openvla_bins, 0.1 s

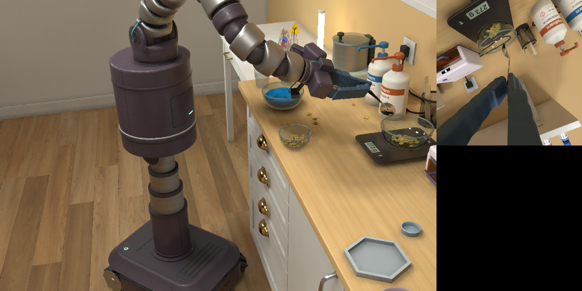R 411 -161 1466, 92 19 33, -9 -73 68, 3. Camera 831, -5 -87 -50

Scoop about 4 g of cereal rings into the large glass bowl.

112 126 134 155 134 147 0
